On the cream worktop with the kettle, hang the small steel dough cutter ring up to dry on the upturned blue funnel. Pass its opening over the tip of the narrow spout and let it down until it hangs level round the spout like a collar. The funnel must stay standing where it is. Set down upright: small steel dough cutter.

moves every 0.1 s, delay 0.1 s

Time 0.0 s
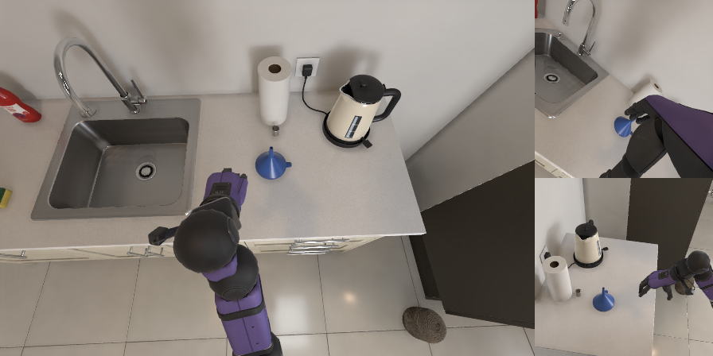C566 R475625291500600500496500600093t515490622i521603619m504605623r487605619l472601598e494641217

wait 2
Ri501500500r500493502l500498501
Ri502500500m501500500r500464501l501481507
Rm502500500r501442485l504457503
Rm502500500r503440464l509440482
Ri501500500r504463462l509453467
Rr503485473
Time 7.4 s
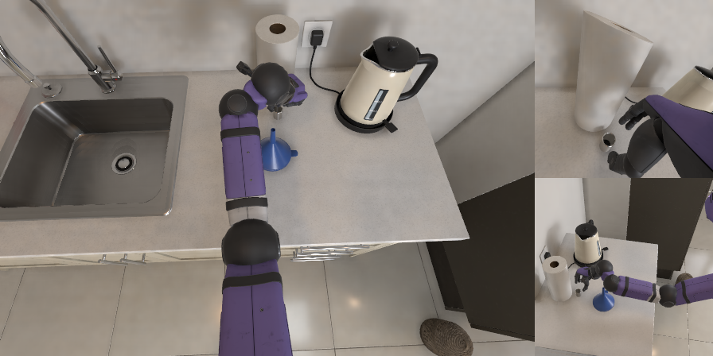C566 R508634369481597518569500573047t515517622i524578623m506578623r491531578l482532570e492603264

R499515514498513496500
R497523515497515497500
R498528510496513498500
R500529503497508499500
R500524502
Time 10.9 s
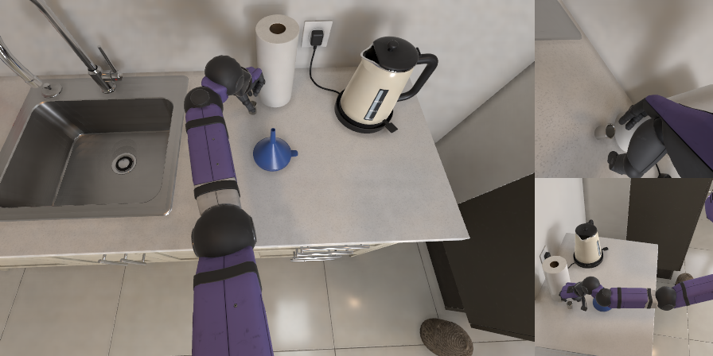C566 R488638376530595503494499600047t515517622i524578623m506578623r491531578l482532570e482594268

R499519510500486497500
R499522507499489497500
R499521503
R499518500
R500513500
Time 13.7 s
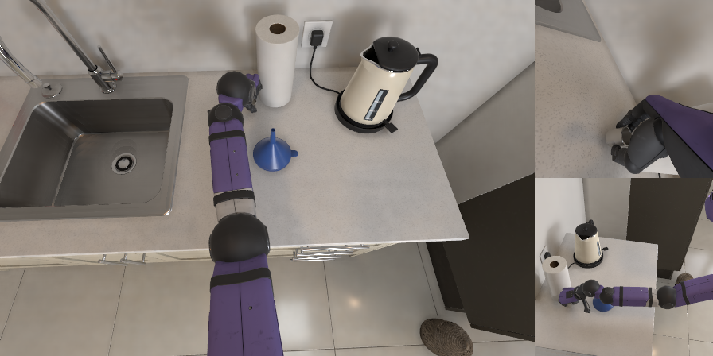C566 R487646379531594513475495597023t515527622i524566623m506564623r492528569l484530560e488601265

R506451483503494504500t502511497r500500497l500501499
R510450475503494503500t502513497i499493499m500496498r500500497l500501499
R512454468502495502500t502514496i498492498m500495498r500500497
R514460462500495500500
R515465458498495498500r500501498
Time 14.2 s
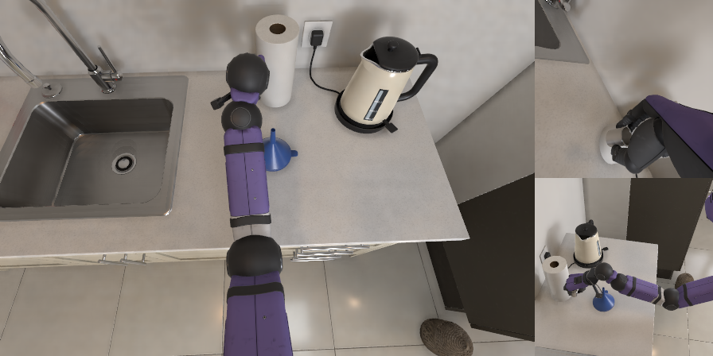C566 R491622370524595522467487593022t515527622i524566623m506563623r492528565l483531557e494611259

R516472454497496497500t502513496l501500500
R517478452496497496500
R516486455495498496500
R514491462494498496500
R510495470494499497500
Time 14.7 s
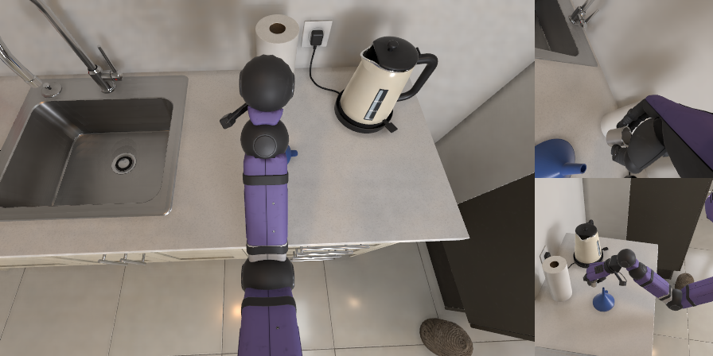C566 R499609347528594520460492591022t515527622i524566623m506563623r493529564l483531557e499618253

R509498478495499497500
R505500486
R502500494498500499500t501511497m500496498r499500498
Rt501509498i500493499m500497499
R500500501499500500500r499500499
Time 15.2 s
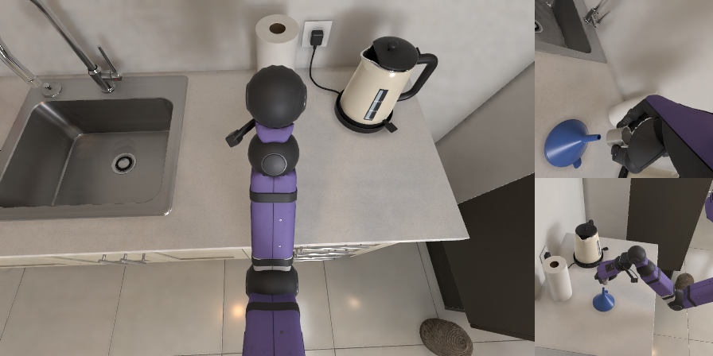C566 R502607337531594515459499591022t515527622i524566623m506563623r492529564l483531557e501620251

hold
Rl500500501
hold
R501505503
R501511507
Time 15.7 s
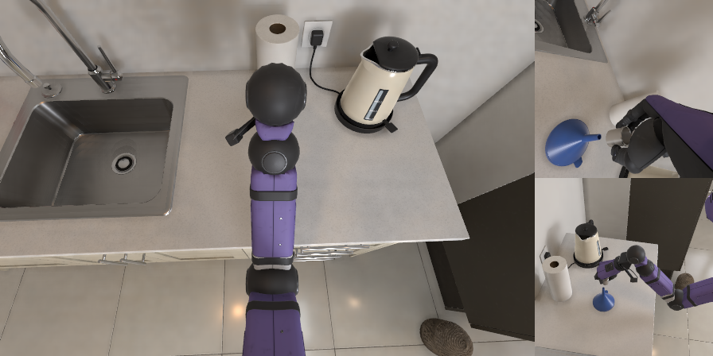C566 R502607337531594514459500591023t514527622i525565623m506564623r492529564l483531557e501620251

R501518507
R501521505
R501524502
R500525500
R500525500
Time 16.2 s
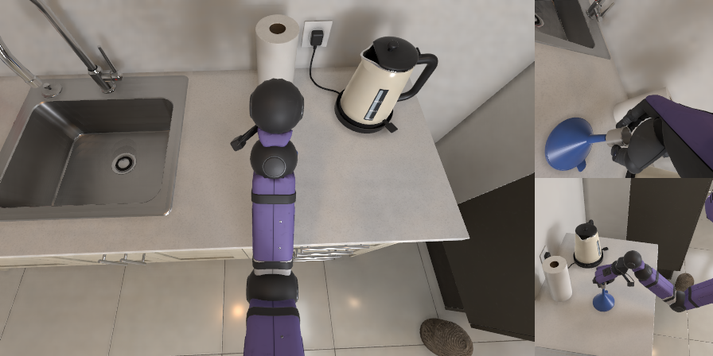C566 R503617339531594514459500591023t514527622i525565623m506564623r492529564l482531557e501623248

R500525500t503510498i498494499l501500501
R500524500
R499522500
R500519500
R500515500
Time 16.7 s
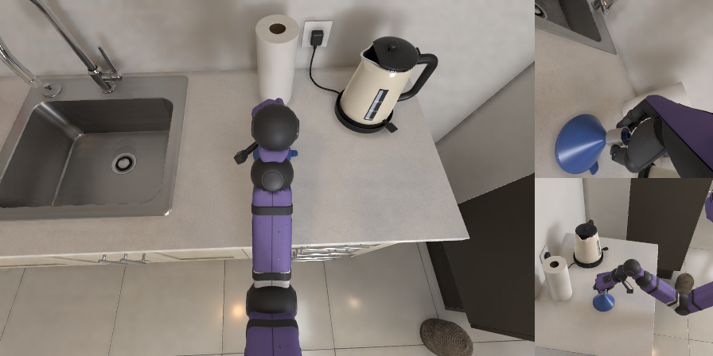C566 R503629339531594514459500591023t516527623i524566623m506563623r492529564l483531557e501628242

R500511500
R500507500
R500503500t501510497
Rt501512497i499493499
Rt501513496
